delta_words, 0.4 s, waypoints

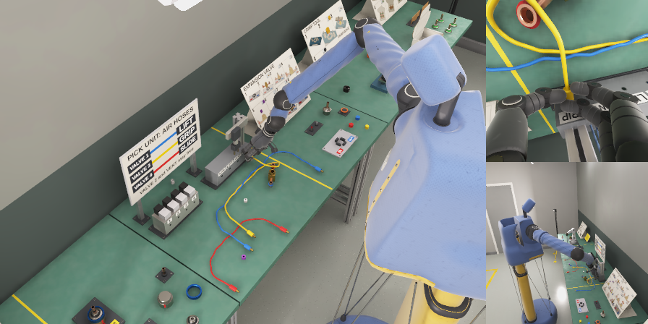R 36 1652 1671, -40 91 12, -71 -22 -67, 0, tips 0 -13 160, 15 14 162, -15 0 156. Camera 1699, 0 71 70, 100 0 0

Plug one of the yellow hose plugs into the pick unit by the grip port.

R left 6 away 3 tipaway 0t500520486i500476485m500493496
